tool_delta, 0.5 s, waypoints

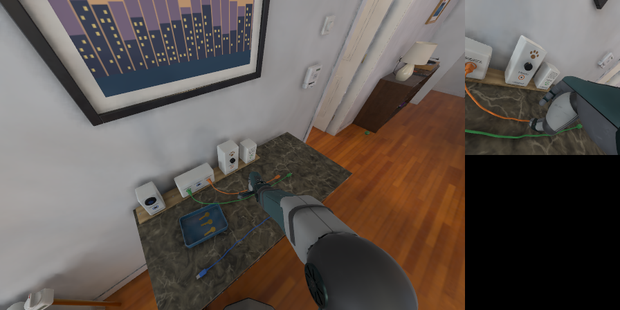R 85 653 438, -16 96 24, 11 -23 97, 20, tips 15 23 124, 15 72 125, 6 43 74. Base. Head 75 45. Camera 769, 0 71 71, 100 0 0

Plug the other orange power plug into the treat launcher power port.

R397575537502453455499t500500500i500500500m500500500
